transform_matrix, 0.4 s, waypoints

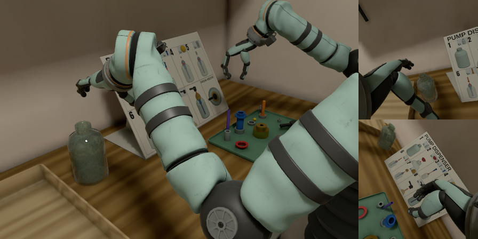R 499 -166 205, 0 0 -100, 94 34 0, 27, tips 13 20 105, 20 59 106, 5 59 105. L 558 252 248, 28 -40 -87, -93 -34 -15, 81, tips 13 28 92, 17 -106 92, 3 -107 94. Base. Camera 44 629 513, 58 -68 -45, -76 -64 -2
right matrix: -0.341 0.940 -0.003 0.499 0.940 0.341 -0.002 -0.166 -0.001 -0.004 -1.000 0.205; gripper: 0.027; thumb: 0.013 0.020 0.105; index: 0.020 0.059 0.106; middle: 0.005 0.059 0.105
left matrix: 0.235 -0.930 0.284 0.558 -0.853 -0.337 -0.399 0.252 0.467 -0.149 -0.872 0.248; gripper: 0.081; thumb: 0.013 0.028 0.092; index: 0.017 -0.106 0.092; middle: 0.003 -0.107 0.094
base: 0.000 0.000 0.000

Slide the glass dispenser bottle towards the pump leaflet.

right matrix: -0.491 0.871 0.004 0.498 0.871 0.491 0.003 -0.136 0.001 0.005 -1.000 0.121; gripper: 0.023; thumb: 0.013 0.022 0.105; index: 0.020 0.057 0.106; middle: 0.005 0.057 0.105
left matrix: 0.285 -0.798 0.530 0.587 -0.584 -0.584 -0.564 0.278 0.760 -0.149 -0.633 0.180; thumb: 0.013 0.029 0.092; middle: 0.003 -0.106 0.094
